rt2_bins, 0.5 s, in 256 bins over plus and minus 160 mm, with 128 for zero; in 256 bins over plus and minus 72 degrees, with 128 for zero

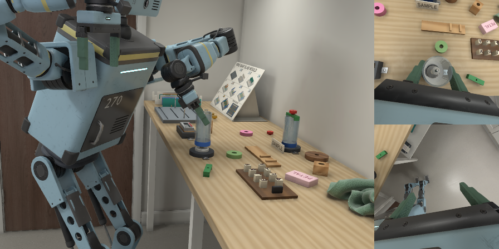R 308 -396 360, 0 0 -100, 0 -100 0, 110. L 392 113 133, 51 28 -81, 47 -88 -1, 58. Base. Camera 906 -1196 461, -39 89 -24, 91 42 5

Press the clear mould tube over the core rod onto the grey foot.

0 128 128 128 128 128 128 0 127 127 123 128 128 128 144 128 128 128
